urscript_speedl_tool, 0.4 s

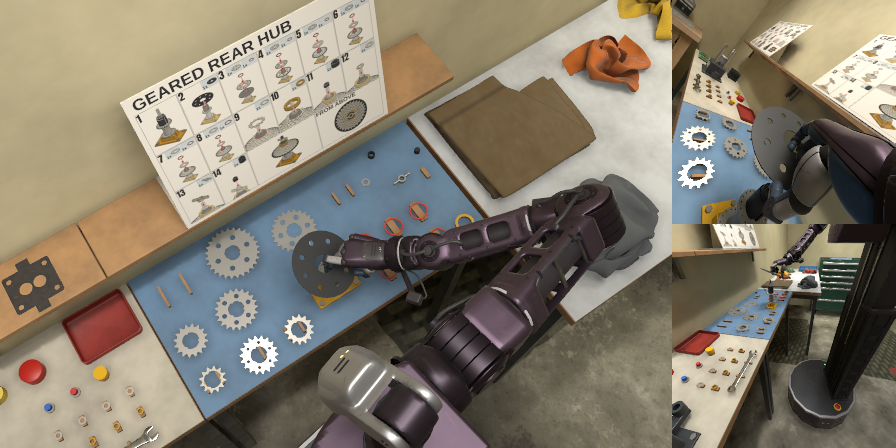R 3 1271 461, -43 90 6, -89 -43 13, 26, tips 13 13 91, 14 66 91, 5 37 58, -8 35 51, -18 34 46. Base. Camera 2256, -1 92 40, 100 1 0

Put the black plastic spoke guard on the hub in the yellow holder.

speedl(in_tool([-0.054, -0.056, 0.040, -0.16, 0.00, 0.00]), a=5)
rq_move(184)
set_thumb([0.000, 0.000, 0.000])
set_index([0.000, 0.000, 0.000])
set_middle([0.000, 0.000, 0.000])
set_ring([0.000, 0.000, 0.000])
set_little([0.000, 0.000, 0.000])
set_base([0.000, 0.000, 0.000])
